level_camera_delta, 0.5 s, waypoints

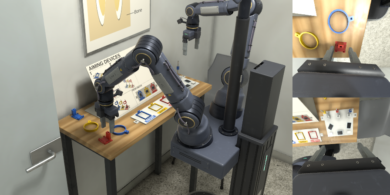R 246 771 1881, 0 100 0, 63 0 77, 106. L -176 942 1374, 1 100 0, 72 -1 -70, 48. Base. Camera 1868, 0 50 87, 100 0 0

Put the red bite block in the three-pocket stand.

R503500503500500500500 L500503501500503501500 B500500500
